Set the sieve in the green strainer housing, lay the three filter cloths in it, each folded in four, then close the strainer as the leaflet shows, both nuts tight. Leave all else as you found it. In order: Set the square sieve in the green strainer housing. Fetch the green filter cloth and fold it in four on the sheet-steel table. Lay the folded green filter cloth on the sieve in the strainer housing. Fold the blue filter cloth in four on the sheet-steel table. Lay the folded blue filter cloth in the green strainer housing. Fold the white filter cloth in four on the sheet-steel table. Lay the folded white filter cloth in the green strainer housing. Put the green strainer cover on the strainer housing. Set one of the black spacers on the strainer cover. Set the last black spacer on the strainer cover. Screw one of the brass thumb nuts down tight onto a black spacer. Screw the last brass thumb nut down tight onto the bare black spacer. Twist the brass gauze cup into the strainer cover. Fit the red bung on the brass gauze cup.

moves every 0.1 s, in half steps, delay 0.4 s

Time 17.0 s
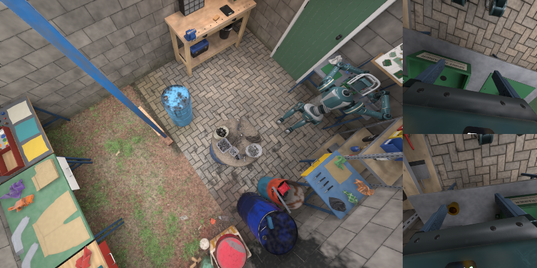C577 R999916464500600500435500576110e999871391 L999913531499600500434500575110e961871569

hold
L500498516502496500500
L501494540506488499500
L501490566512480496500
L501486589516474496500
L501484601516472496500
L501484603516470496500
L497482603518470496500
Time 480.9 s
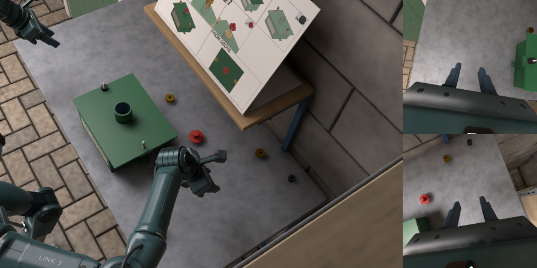C558 R523759376545587521543500410045e478696294 L399758496546585527550500414040e299703476

R503500459500508500500 L535500490500508500500 B500500518
R503500457500508500500 L537500490500508500500 B500500519
R505500455500508500500 L539500490500508500500 B500500520
R505500455498508500500 L538500488500508500500 B500500521
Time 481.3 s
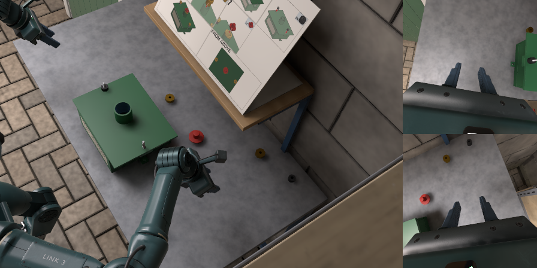C558 R523759376545587521543500410045e479696293 L399758495546585527550500414040e300701477

R504502453498508500500 L540500487500508500500 B500500521
R504500451500508500500 L543498489500508500500 B500500522
R504500449500510500500 L542498487500510500500 B500500523
R504500449500510500500 L544500485500510498500 B500500523
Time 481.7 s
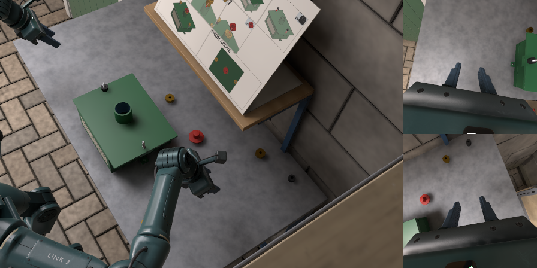C558 R523759376545587521543500410045e481696293 L399758495546585527550500414040e300699478

R503500447500510500500 L544500487500510498500 B500500523
R503502447500510500500 L544500487500510500500 B500500524
R505502446500510500500 L544500487500510500500e548486519 B500500524
R505500446500510500500e479496461 L546500486500510500500 B500500524
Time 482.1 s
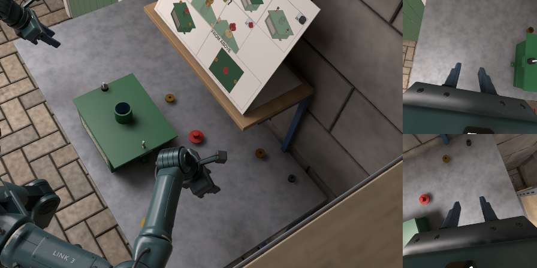C558 R523759376545587521543500410045e482697292 L399758495545585527550500414040e301697479

R505500446500510500500 L546498486500510500500 B500500524
R503500447500510500500 L544502487500510500500 B500500524
R503502447500510500500 L544502487500510500500 B500500524
R503500447500508500500 L544498487500510500500 B500500523
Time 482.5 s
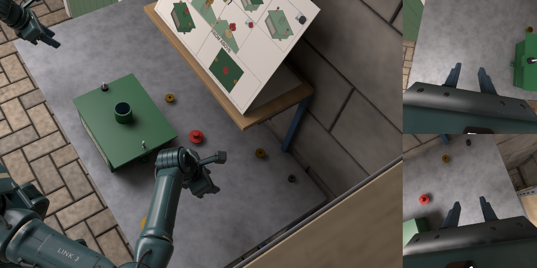C558 R523759375545587521542500409045e483698292 L400758495546585527550500413040e301695479

R503500447498508500500 L544498487500510500500 B500500523
R504500449498510502500 L544500487500508500500 B500500523
R504500451500510502500 L542502487500508500500 B500500523
R504500453500508500500 L540500487500508500500 B500500522
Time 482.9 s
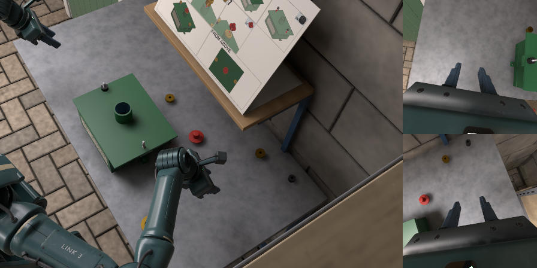C558 R523759375545587521542500409045e483697292 L400758495546585527550500413040e302692479

R504500453500508498500e476510465 L540498487500510500500 B500500521
R505500455500510500500 L539500490500510498500 B500500520
R503500457500508500500 L537498490500508498500 B500500519
R503500459500508500500 L535498490500506500500e534490509 B500500519
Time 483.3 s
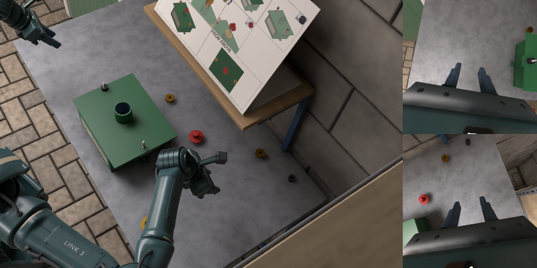C558 R523759375544587521542500409045e483698292 L400758495546585527550500414040e302691478

R503502459500508500500e475504472 L535500488500508500500 B500500518
R504502463500506500500e477508473 L533500491500508500500 B500500517
R502500465500506500500 L529500491500506500500 B500500516
R503500467500506500500 L527500492500504500500 B500500514
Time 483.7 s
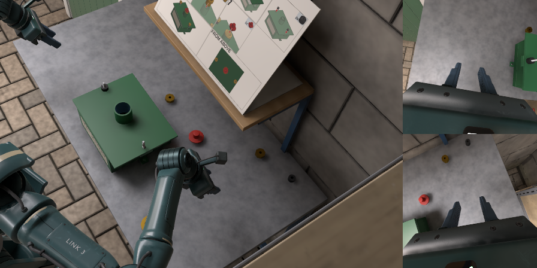C558 R523759375545587521542500409045e482699291 L400758495546585526550500413040e302692476

R503500469500506500500 L525500492500504500500 B500500513
R502500473500504500500 L523500494500506500500 B500500512
R502500477500504500500 L519502495500506500500 B500500511
R503500479500504500500 L517500495500504500500 B500500510
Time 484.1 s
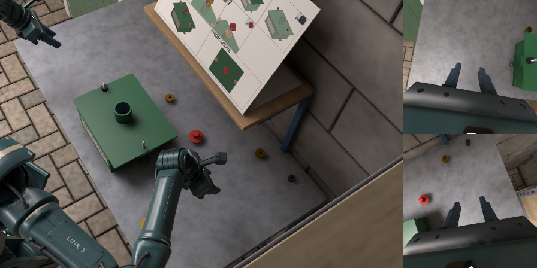C558 R523759375545587521542500409045e481700292 L400758495546585526550500413040e303690474

R501500482500504500500 L515500495 B500500508
R502500486 L512500496500502500500 B500500506
R502500488498502500500 L510500496 B500500505
R501500492 L508500499500502500500 B500500504
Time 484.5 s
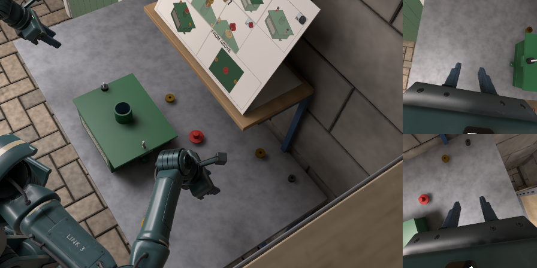C558 R523759375545587521542500409045e480700292 L400758495546585526550500413040e303691473

R501500496 L504500499 B500500503
R500500498 L502500500
R500500498
hold
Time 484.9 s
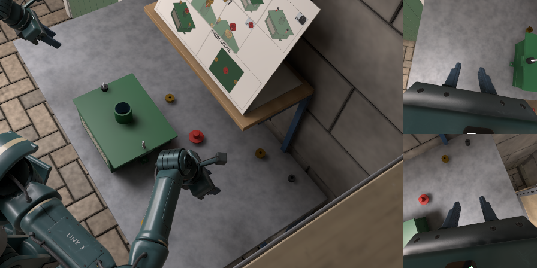C558 R523759375545587521542500409045e480700292 L400758495546585526550500413040e303691473

hold
R516510501502502498500
R535520502503504493500
R553528503505504491500
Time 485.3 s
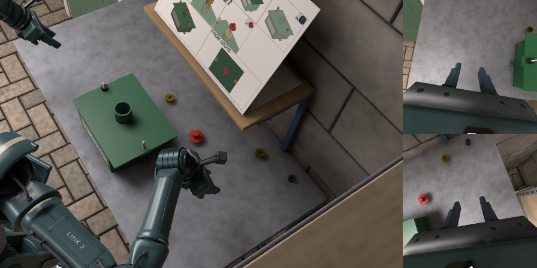C558 R523759375545587521543499410045e480700292 L400758495546585526550500413040e303691472

R563534504505506491500
R568536507505506491500
R569536513505506491500
R570534519503506493500
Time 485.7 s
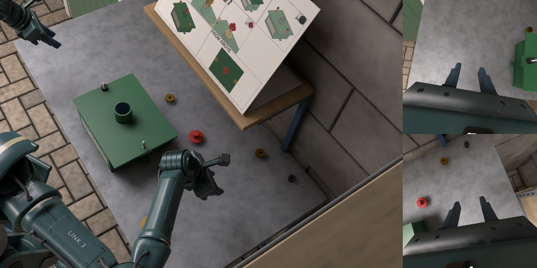C558 R527761375547586521541499409045e480700293 L400758495546585526550500413040e303691472

R567532523503506493500
R565532528
R564530530502504498500
R564530530502504498500
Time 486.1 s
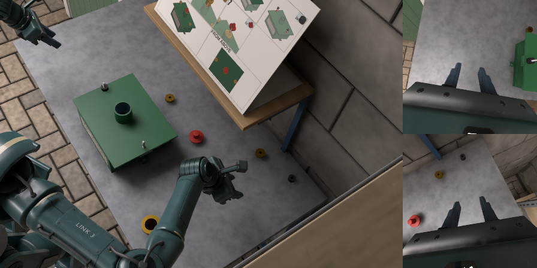C558 R541769377554582521537500407045e485700300 L400758495546585526550500413040e303691472

R564528532
R566524534500502498500
R566522534e519508578
R560520533e515512579
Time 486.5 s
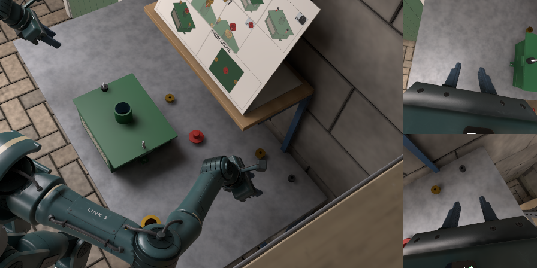C558 R555776382556580521534500406045e492700312 L400758495546585527550500413040e303691472

R554512530e510514571
R540512522
R529508516
R515504508
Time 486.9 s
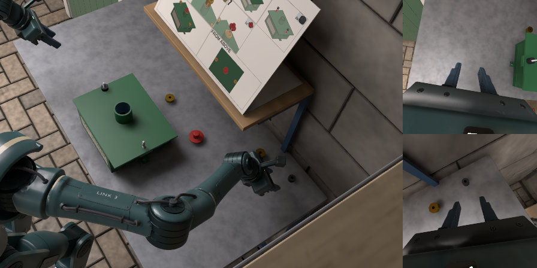C558 R571783390558579520532500405045e497702329 L400758495546585527550500413040e303691472

hold
hold
R500500500
hold
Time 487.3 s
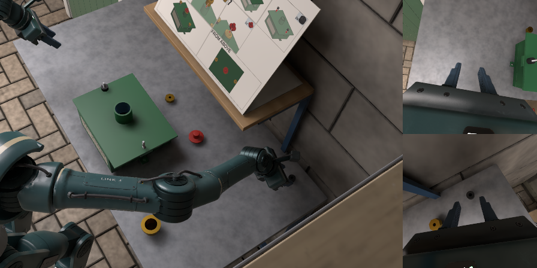C558 R580785395558579520532500405045e498706342 L400758495546585526550500413040e303691472

R502502500
R506504501
R509506503
R509508503
R508508501
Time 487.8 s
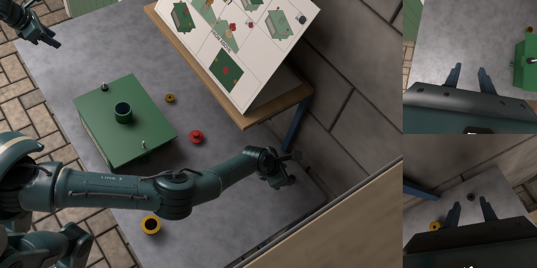C558 R581785395558579520532500405045e498706343 L400758495546585526550500413040e303691472

R508508501
R509508503
R508508501
R506506501
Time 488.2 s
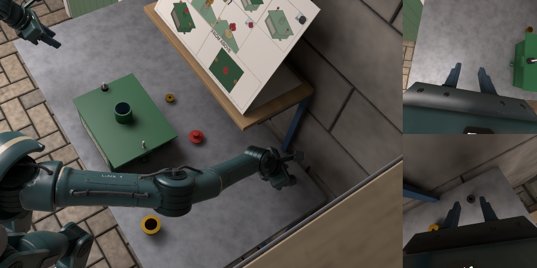C558 R583787396558579520532500405045e498708345 L400758495546585526550500413040e303691472

R506508501
R507510503
R507510503
R504510501
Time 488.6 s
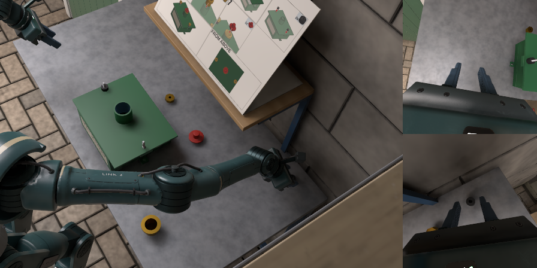C558 R585788396558579520532500405045e498710348 L400758495546585526550500413040e303691472

R504510499
R502512502
R500510502
R500508500
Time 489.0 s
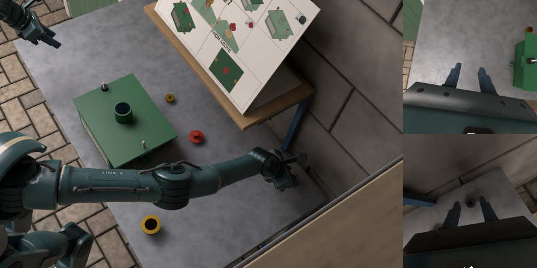C558 R586790397558579520532500405045e497713351 L400758495546585526550500413040e303691472

R500500500
hold
hold
hold
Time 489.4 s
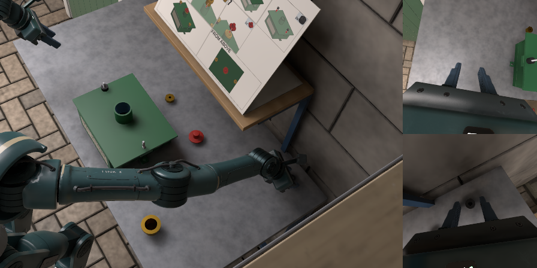C558 R586792397558579520532500405045e496715353 L400758495546585527550500413040e303691472

hold
hold
R500500500500500500494
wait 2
R500500500500500500494
hold
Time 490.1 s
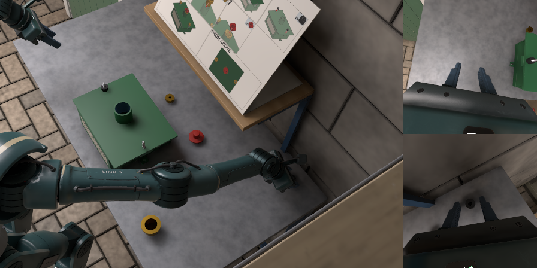C558 R586792397558579520532500405045e496715352 L400758495546585526550500413040e303691472

R500500500500500500494
hold
R500500500500500500494
hold
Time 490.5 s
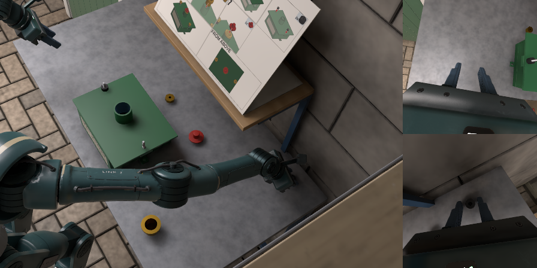C558 R586792397558579520532500405033e496715352 L400758495546585526550500413040e303691472

R500500500500500500494
hold
R500500500500500500494
hold
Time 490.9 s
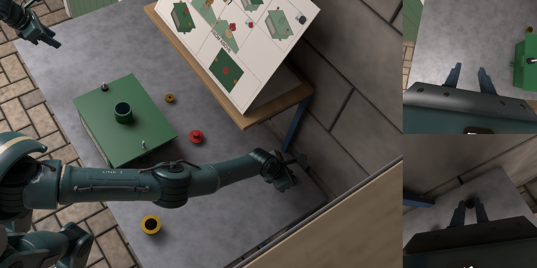C558 R586792397558579520532500405021e496715352 L400758495546585526550500413040e303691472

hold
R488482498
R470466493502498500500
R447462486502490500500
R429466485500482500500
R419470487500474502500
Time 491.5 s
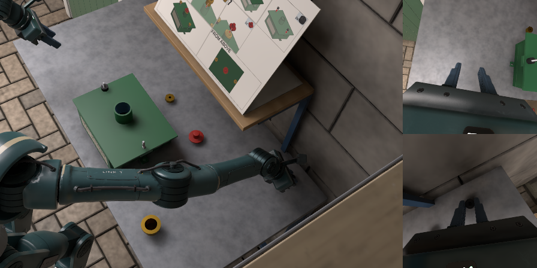C558 R586792397558579520532500405021e496715352 L400758495546585526550500413040e303691472

R415474488500470502500
R413474488500470500500
R413474490500470500500
R418474495500470500500
